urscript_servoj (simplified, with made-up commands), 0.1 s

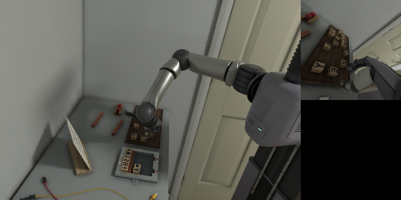R joints 90 56 59 103 86 100 11, 368 -293 861, 1 -9 -100, -78 -62 5, 29, tips 13 18 104, 21 60 105, 5 60 105, -8 34 55. Torso joints 822. Base. Camera 681 500 1495, -30 -82 -48, -95 27 14
servoj([1.5764, 0.9744, 1.0281, 1.7928, 1.5011, 1.7424, 0.1895])
rq_move(162)
set_thumb([0.013, 0.018, 0.104])
set_index([0.021, 0.060, 0.105])
set_middle([0.005, 0.060, 0.105])
set_ring([-0.008, 0.034, 0.055])
set_torso([0.822])
set_base([0.000, 0.000, 0.0000])

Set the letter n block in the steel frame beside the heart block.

servoj([1.5916, 1.0999, 0.9733, 1.9000, 1.3249, 1.7193, -0.0005])
rq_move(160)
set_torso([0.823])
set_base([0.000, 0.000, 0.0003])
